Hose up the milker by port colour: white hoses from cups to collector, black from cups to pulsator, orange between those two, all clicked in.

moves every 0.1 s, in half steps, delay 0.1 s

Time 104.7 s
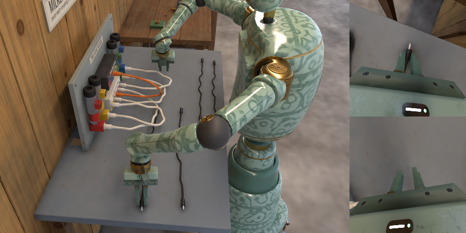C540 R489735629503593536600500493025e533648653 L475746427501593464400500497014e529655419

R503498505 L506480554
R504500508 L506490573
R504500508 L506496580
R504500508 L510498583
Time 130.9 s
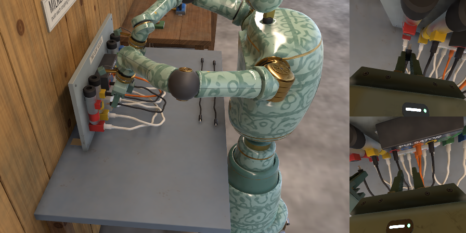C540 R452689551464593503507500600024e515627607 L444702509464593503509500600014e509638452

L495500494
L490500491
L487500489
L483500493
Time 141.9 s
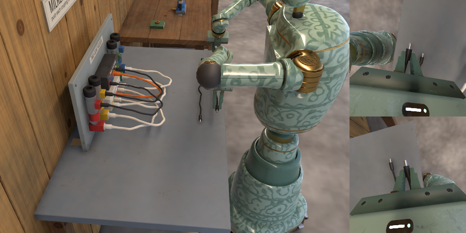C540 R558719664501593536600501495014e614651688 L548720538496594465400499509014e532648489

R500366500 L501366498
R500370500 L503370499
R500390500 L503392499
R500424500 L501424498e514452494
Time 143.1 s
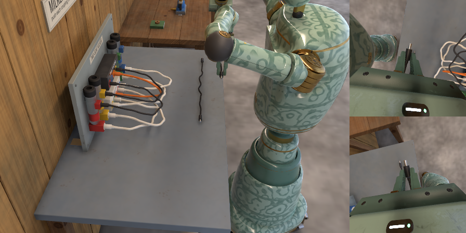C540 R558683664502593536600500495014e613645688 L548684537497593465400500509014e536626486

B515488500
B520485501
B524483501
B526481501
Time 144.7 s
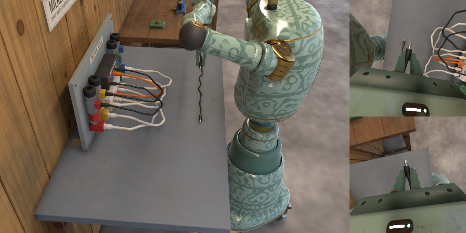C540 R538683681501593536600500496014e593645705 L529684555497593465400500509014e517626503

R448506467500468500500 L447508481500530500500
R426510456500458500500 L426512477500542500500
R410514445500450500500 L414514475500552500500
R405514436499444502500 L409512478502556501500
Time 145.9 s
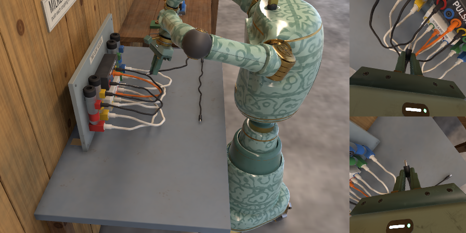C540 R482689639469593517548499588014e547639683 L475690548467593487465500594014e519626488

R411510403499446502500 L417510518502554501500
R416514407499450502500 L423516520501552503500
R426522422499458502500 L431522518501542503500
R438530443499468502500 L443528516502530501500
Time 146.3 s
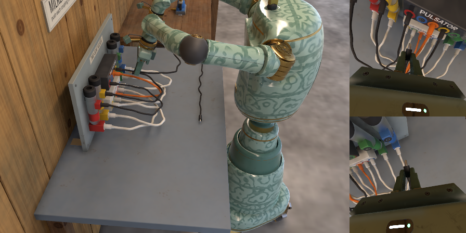C540 R464692620465594506514499599014e534641668 L459693551464593500500500600014e517632490

R453534469499480502500 L458536512502518501500
R468536488 L470538507
R480528498 L482530505
R487518500 L491518503
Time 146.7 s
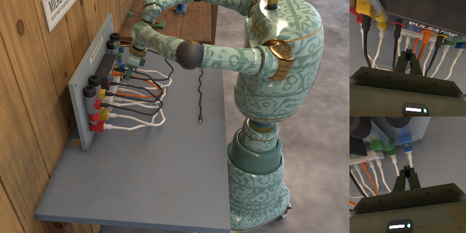C540 R456699616464593502506500600014e530646662 L451701552464593503508500600014e515638494

R496508501 L497508501
hold
L502498501500502500500
R502498501
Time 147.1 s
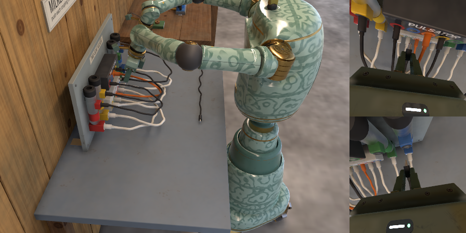C540 R455701616464593502506500600014e530647661 L451702552464593503508500600014e515639494

hold
L500498500
R495498503 L494498500
R489500507 L487500500
R482500511 L479500502
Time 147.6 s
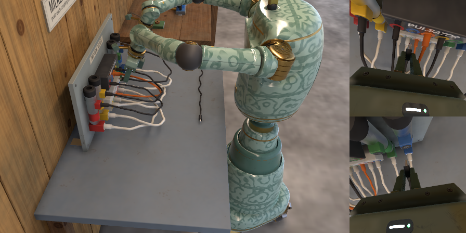C540 R455700616464593502506500600014e530647661 L450702552464593503508500600014e514639495

R477500514 L472500502
R476500509 L474500502
R480500504 L480500502
R485498502 L483498501
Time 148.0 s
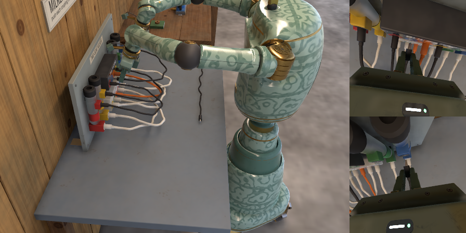C540 R450701618464593502506500600014e528648658 L444702553464593503508500600014e514641500

R487498502 L485498502
R489498501 L489498501
R491498501 L491498501
R492498500 L491498501
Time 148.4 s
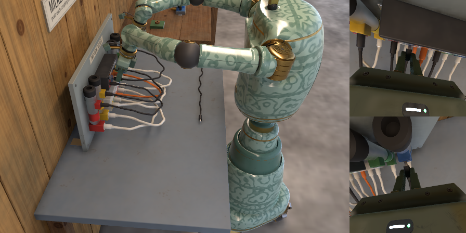C540 R447701619465593502506500600014e528648656 L442702553465594503508500600014e513642502

R494498500
hold
hold
L487500502
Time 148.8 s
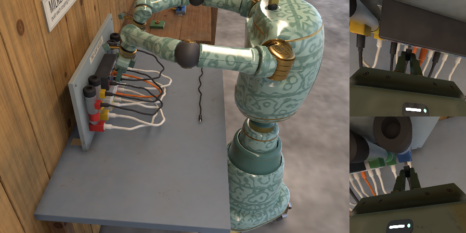C540 R447701619465594502506500600014e527648656 L442702553465594503508500600014e513642502

L479500502501500504500
L472500502
L463500503502500507500
L460500502501502509500
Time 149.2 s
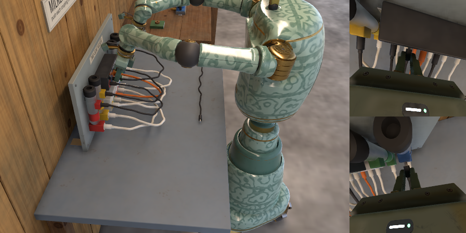C540 R447701619465593502506500600014e527648655 L440702553466594503507499600014e513643506

R494498500 L464500501
R487498500499498502500 L466500500
R481498500 L473500500
R470500501501500504500 L481498500501500509500
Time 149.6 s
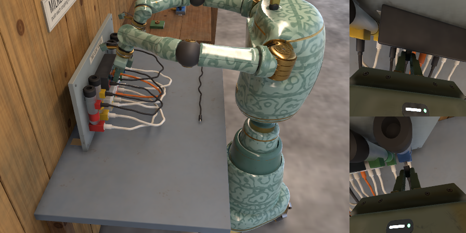C540 R447701619465594502505500600014e527648654 L439702553466594503508500600014e513643506

R463500503500500506500 L491498501500500506500
R465500504 L496498501
R463500505 L499498502501502503500
R475500505
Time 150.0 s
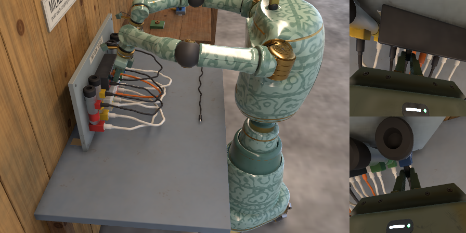C540 R445701619466594502506500600014e526648652 L439702553464593503508500600014e513643505

R484500505 L501498504
R494498505500498506500 L501498504500500500500
R504498501
R504498499 L500498500
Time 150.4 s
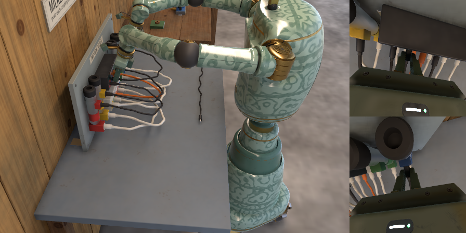C540 R445701619464593502506500600014e527648654 L439702553464593503508500600014e513642504

R504498499
hold
R504498499500500500500
hold
R504498499500500500510 L500498500500500500510
R506496500500500500505 L502498501500500500505
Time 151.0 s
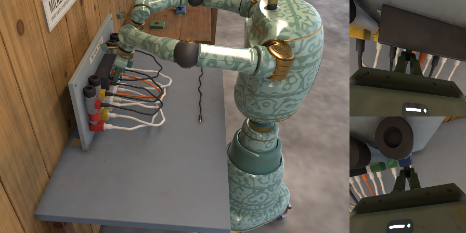C540 R445701619464593502506500600014e527648655 L439702553465593503508500600014e513642504

R509496499500500500511 L504496499
R506496500 L505496497499500502505
R504494499 L505494497
R511480499 L511480499
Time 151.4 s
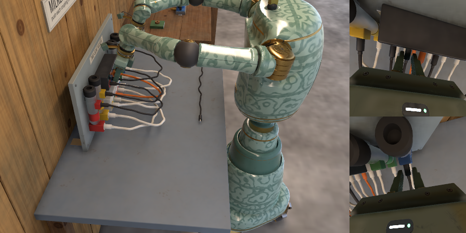C540 R446700619464593502506500600025e527647655 L440702553464593503508500600024e513642503

R521466500 L521464498
R535456509500506500500 L541454496500492500500
R549458518500514500500e519478540 L561458492500480500500
R562472530500526500500e526484550 L581474490500464500500
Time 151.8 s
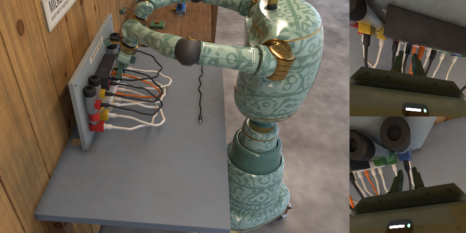C540 R451693620463593503509500600025e530643661 L446694552464593501504500600024e515635497

R572488539501534498500e531488554 L597490486501450498500
R576496545501538498500 L603496484501444498500
R577500547500538500500 L608498484499444497500
R577500547498538499500 L610500484498444499500e507484490
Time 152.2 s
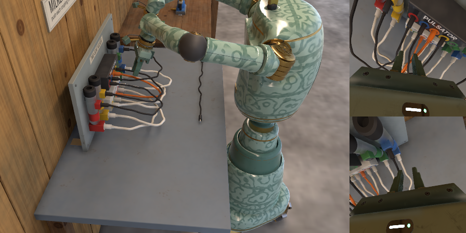C540 R466691628465593512532500595025e538640673 L466692550465593490469499595024e518628491

R577500547499540497500 L607500486498444499500e506486494
R579500548501540498500 L607498486501442498500
R580498546501540498500 L609498486501444498500
R580504546501540498500 L607504486499446497500
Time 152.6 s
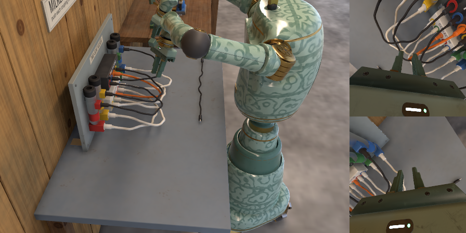C540 R482691638470593520557501582025e546639683 L488692547472593477434499575024e519625490

R578510545501538498500 L600510488499448497500
R576520545501538498500 L589520490499454497500
R577530543501538498500 L580528492498460499500
R577542543501538498500 L569540492500464500500
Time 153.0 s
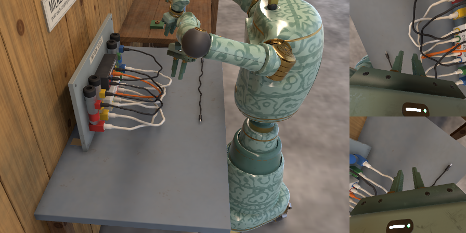C540 R498694647477593528578501563025e555641691 L508695544482593469412499548024e518627491

R575550542501538498500 L559550493501470498500
R575562542500538500500 L548562494501476498500e484558503
R575568540500536500500 L539568497500480500500e484566510
R575572540501534498500 L532572498500482500500e488560511
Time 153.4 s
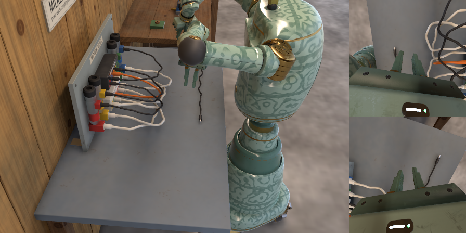C540 R514705656485593533592501539025e565647697 L520706543489594466404499528024e515638493

R573574540501536498500 L532574498500484500500e491560510
R572574539500536500500 L530574497500486500500
R572574537500534500500 L530574497501486498500
R572572537500534500500 L530570499501486498500
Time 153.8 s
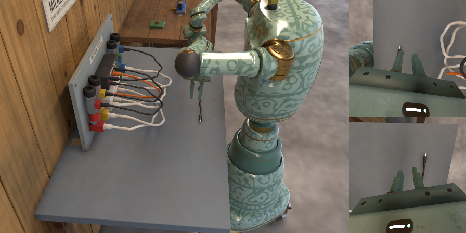C540 R529722664495593536599500514025e576654702 L526722542494593465401500517024e513651495

R564566535500532500500 L528566498500486500500
R549550526500524500500 L521548498500490500500
R531532516498514499500 L513530498502494501500
R515514507500506500500 L507514498
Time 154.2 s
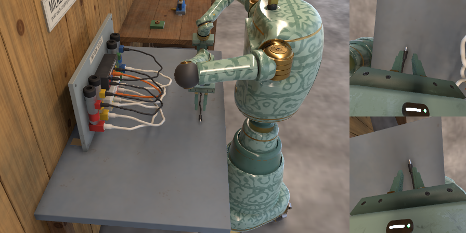C540 R541733671502593536600500495025e583657703 L531734542497593464400500509024e514659496

R506504502500502500500
L500500500500500500500
hold
L499500502
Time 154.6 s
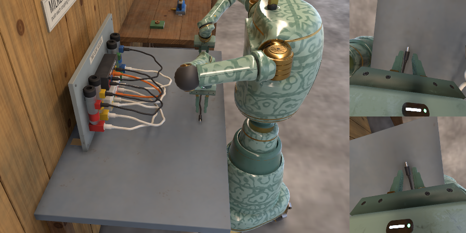C540 R543736672503593535600500492025e584658704 L532736542497593465400500507024e514661496

R497508497500498500500 L500508506
R495518494 L499520510
R497528495500498500500 L497530510500502500500
R499532497 L500532508
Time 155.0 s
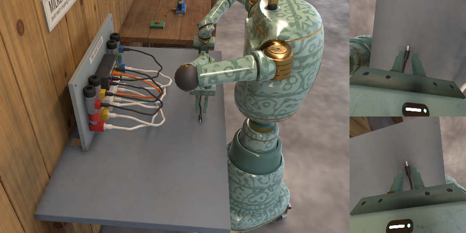C540 R542738671502593536600500493025e582659703 L532739543497593464400500508024e514663498

R498532499 L501532504
R501528498 L500530500
R501520498 L500522500
R500514500 L500514500
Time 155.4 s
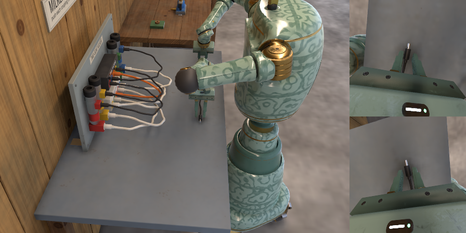C540 R542745671502593536600500493025e580662702 L531746544497593464400500508024e514667499

hold
hold
R500502500500500500475 L503504499500500500476
hold
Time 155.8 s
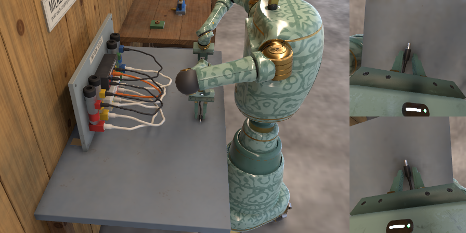C540 R542746671502593536600500494025e580662702 L531747544497593464400500508024e515667500

hold
R500502500
R500500500 L500502500
R500488500 L500488500
R500466500 L500468500e497486489
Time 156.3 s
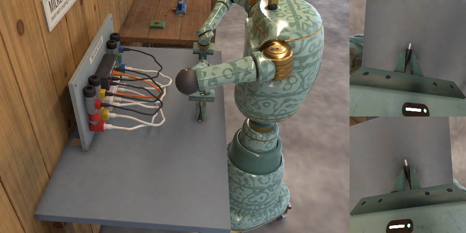C540 R542746671502593536600500494014e580662702 L532746544497593464400500508014e514667499

R500430500 L501432498
R502398501 L501400498
R502380501 L501380498
R502370501 L503370499
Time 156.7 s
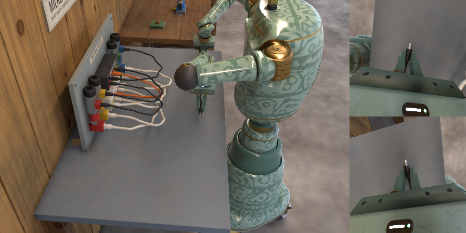C540 R542732671502594535600501494014e584657704 L531733544497594465400500508014e513659497

R499366502 L503364497
R500366500 L501364496e510414488
R502368501 L501368498
R502378501 L503380499
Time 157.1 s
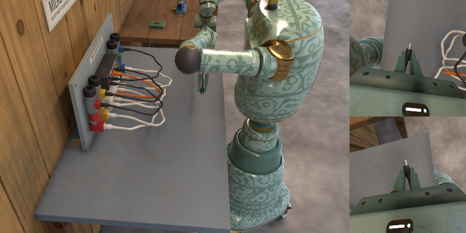C540 R542701671501594535600501494014e590649705 L532702544497594465400500508014e515636494

R500408500 L503408499
R500438500e491468495 L503438499e511468499
R500470500 L501470498e506482500
R500490500
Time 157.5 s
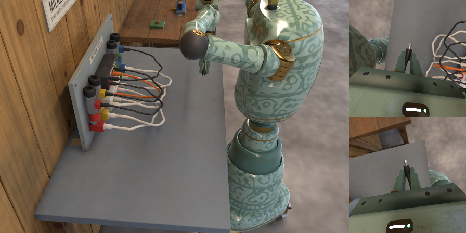C540 R542683671502594535600501494014e588644704 L532684544497594465400500508014e518627493

hold
hold
hold
hold
B502498500
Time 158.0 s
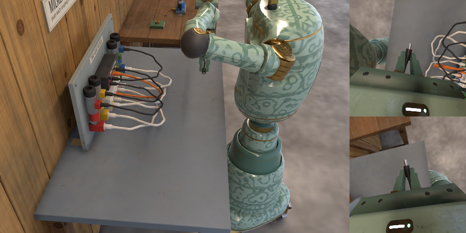C540 R542683671502594535600500494014e588644704 L532684544497594465400500508014e518627493

B507494501
R499500502 B513489501
B517486502
B516486502
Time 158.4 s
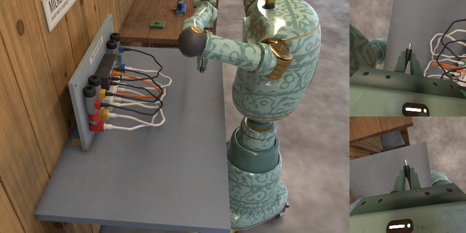C540 R537683675502594535600500494014e583644709 L527684548497594465400500508014e514627497

B512490501
hold
hold
hold
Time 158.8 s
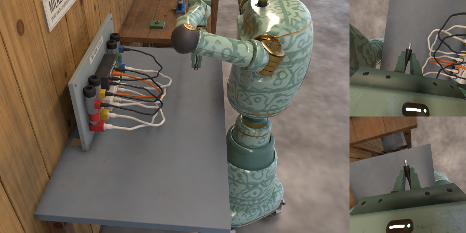C540 R534683677502594535600500494014e580644711 L525684551497594465400500508014e511627499

hold
hold
hold
hold
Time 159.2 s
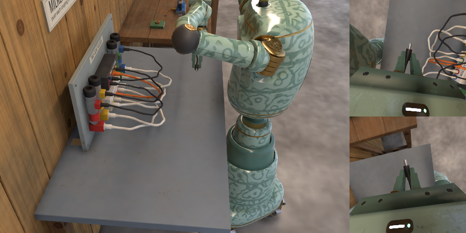C540 R534683678502594535600500494014e580644711 L525684551497594465400500508014e511627499

R491500495500492500500 L490500499500508500500
R478504491500484500500 L473504500500516500500
R457508482500470500500 L448508500500530500500
R439510474500456500500e460486487 L429510501500544500500
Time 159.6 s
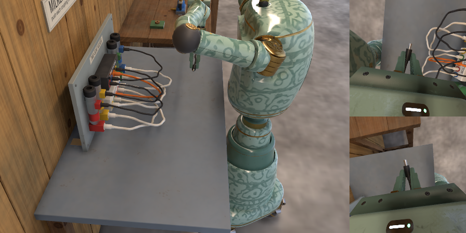C540 R529684676498594535600500506014e577643711 L519685551493593465402501520014e512625499

R429510465499448502500 L417512505502552501500
R425512458499446502500 L410512512501554503500
R423512451499446502500 L410510518501554503500
R421510446499444502500 L413510525502556501500
